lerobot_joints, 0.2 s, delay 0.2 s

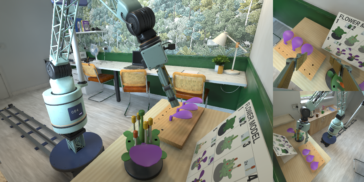R joints 3 33 95 21 33 -44, 942 13 233, 36 18 -92, 42 -91 -1, 105. Torso joints 31. Camera 1133 -546 493, -53 76 -37, 83 56 -4
{"j1.pos": 3.4, "j2.pos": 33.2, "j3.pos": 94.8, "j4.pos": 21.3, "j5.pos": 32.8, "j6.pos": -44.1, "grip.pos": 60, "t1.pos": 30.7}

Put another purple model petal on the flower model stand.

{"j1.pos": -0.3, "j2.pos": 37.8, "j3.pos": 94.4, "j4.pos": 29.1, "j5.pos": 31.8, "j6.pos": -57.4, "grip.pos": 60, "t1.pos": 30.7}
